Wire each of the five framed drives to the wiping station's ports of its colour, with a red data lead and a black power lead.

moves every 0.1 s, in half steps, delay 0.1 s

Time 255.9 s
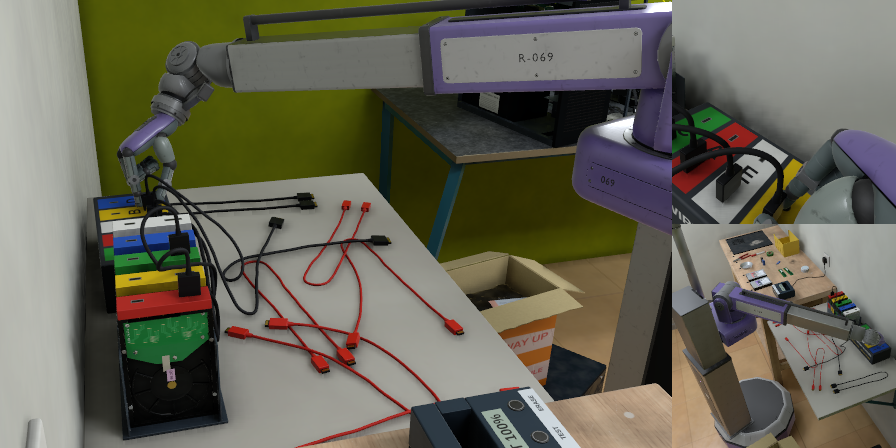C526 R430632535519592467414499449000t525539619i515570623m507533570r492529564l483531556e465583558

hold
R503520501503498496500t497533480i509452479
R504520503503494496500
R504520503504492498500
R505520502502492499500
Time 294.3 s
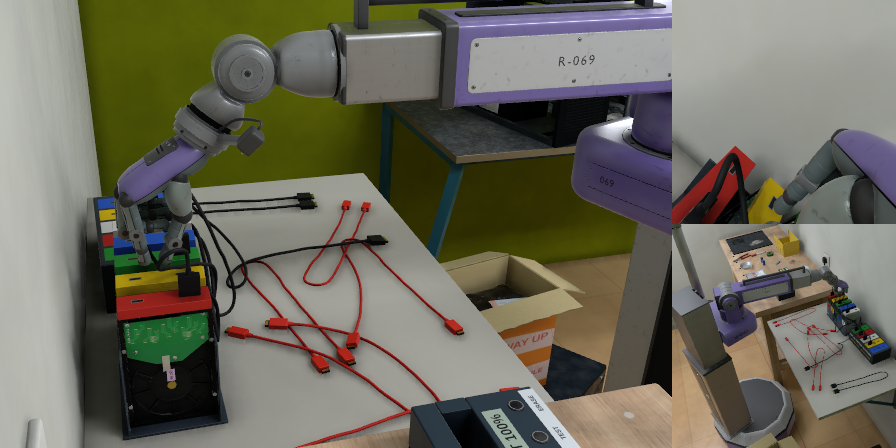C526 R453609443501600500406501467000t516540623i516563622m506537587r492532579l482533570e502558461

Ri501495499
hold
R500502500i499504501
R500508500499500503500i499503501
R501514502t500505499i500499500
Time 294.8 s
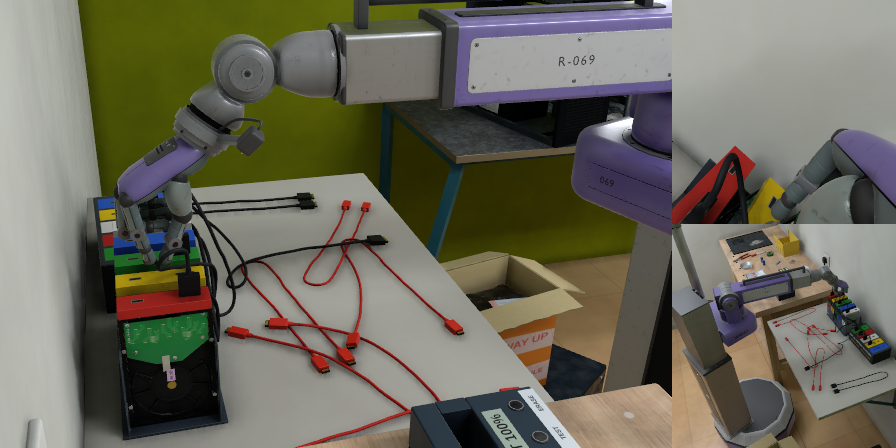C526 R453609443501600500406501467000t516540623i516558622m506537587r492532579l482533570e502558461

R501516502t500507499
R508512503i501496499
R518506505t499507499i501496499
R529500506t499507498
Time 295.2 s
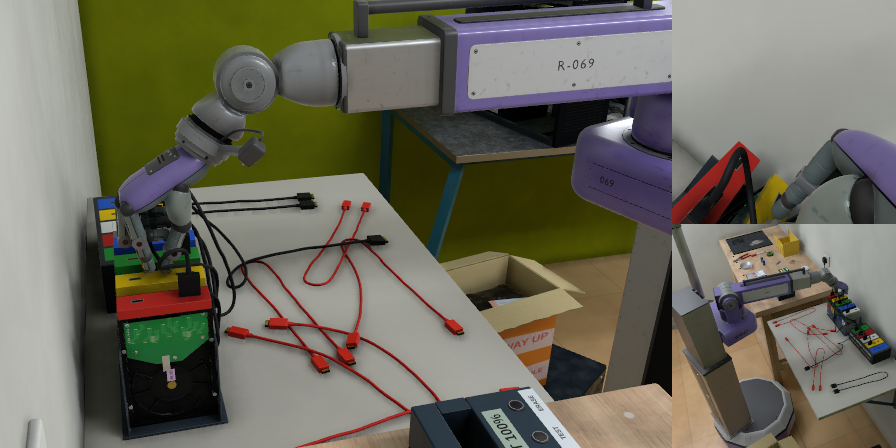C526 R453612443499600500406499467000t516541624i517557621m506538587r492532579l482533570e503561461

R532500507i500499500
R534500506
R532500507i500499499
R534500506i500496499
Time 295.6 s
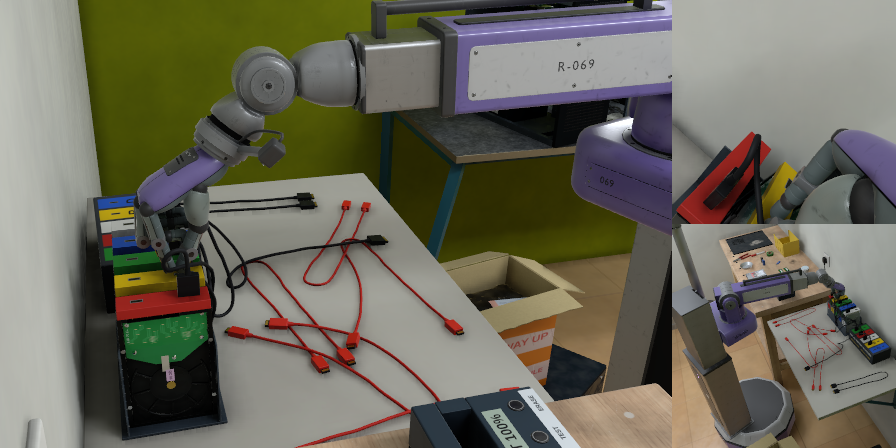C526 R458612444499600500406499467000t516543624i517556621m506538588r492532579l482533570e508561462

R533500504i500498499
R532500503i500501500
R531500501i500498499
R525498502t499503498i501496499
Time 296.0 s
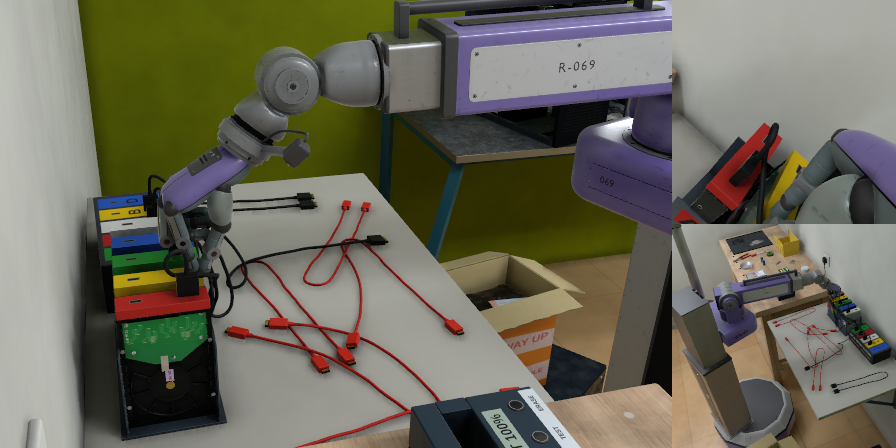C526 R465612444499600500406499467000t516542624i517555621m506538588r492532579l482533570e514561463

R513498500i501497499
R502494499i500499500
R493488499t499503499i500498500
R488474497t499502499i500499500
